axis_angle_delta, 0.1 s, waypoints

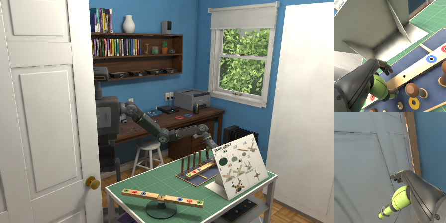R 391 -281 536, 70 51 -50, 69 -66 29, 96, tips 15 -12 123, 21 106 124, 4 106 125, -13 107 122, -28 104 102. L 264 755 66, 0 -1 -100, -87 -49 0, 48, tips 15 -15 124, 24 -78 125, 6 -78 125, -10 -40 66, -22 -39 59. Base. Camera 1803 33 886, -93 24 -27, 25 97 1

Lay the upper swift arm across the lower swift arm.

right position: 0.1 0.0 0.0; rotation: 0.87 -0.48 -0.04 0.1
left position: 0.1 0.0 -2.1; rotation: -0.96 0.28 -0.03 0.1; gripper: 4.9; thumb: 0.0 0.0 0.0; index: 0.0 0.0 0.0; middle: 0.0 0.0 0.0; ring: 0.0 0.0 0.0; little: 0.0 0.0 0.0
base: 0.0 0.0 0.0
